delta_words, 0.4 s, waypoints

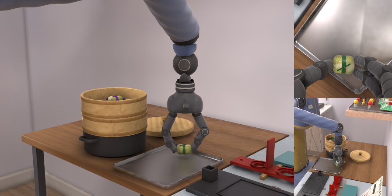R 118 429 1218, 0 100 1, -99 0 10, 40, tips 0 -31 176, 15 31 178, -15 31 177. Base. Camera 471, 0 22 98, 100 1 0

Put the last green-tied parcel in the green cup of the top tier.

R left 10 up 93 away 2 cw 3 close 17t500505499i500494499m500496500 B500500500
